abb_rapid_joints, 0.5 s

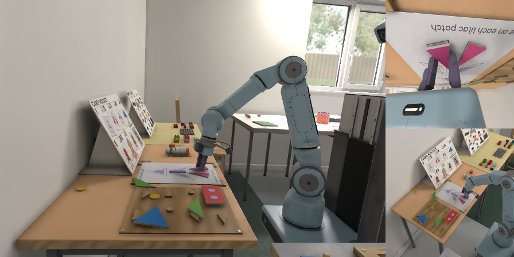R joints 24 11 16 123 -8 43 -41, 464 -52 19, 18 6 -98, -32 95 0, 24. Torso joints 253. Base. Camera 571 870 349, -7 -98 -19, -100 6 6
MoveAbsJ [24.0,11.0,16.1,122.8,-7.9,42.8,-40.6], vmax, fine, tool0;
g_MoveTo 24.1;
Set_torso [252.9];
Set_base [0.0,0.0,0.0];

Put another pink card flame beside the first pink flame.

MoveAbsJ [24.0,11.4,16.1,123.4,-7.6,41.5,-40.3], vmax, fine, tool0;
g_MoveTo 17.9;
Set_base [0.1,0.0,0.0];
